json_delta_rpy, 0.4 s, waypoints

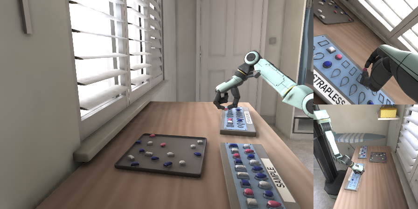R 560 -294 52, 0 0 -100, 98 22 0, 3, tips 22 39 128, 25 69 131, 8 53 80, -13 50 71. Base. Camera 534 831 333, 31 -93 -22, -95 -31 -3

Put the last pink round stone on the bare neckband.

{"arm": {"position": {"x": -14.9, "y": -69.5, "z": -3.1}, "rotation": {"roll": -0.2, "pitch": 0.0, "yaw": 0.8}, "grip": 0.00, "thumb": {"thumb_x": 1.0, "thumb_y": 3.0, "thumb_z": 0.0}, "index": {"index_x": 0.6, "index_y": -3.5, "index_z": -1.6}, "middle": {"middle_x": 0.0, "middle_y": 0.0, "middle_z": -0.1}, "ring": {"ring_x": 0.0, "ring_y": 0.0, "ring_z": -0.1}}, "base": {"forward": 0.8, "left": 0.0, "turn_left": 0.0}}
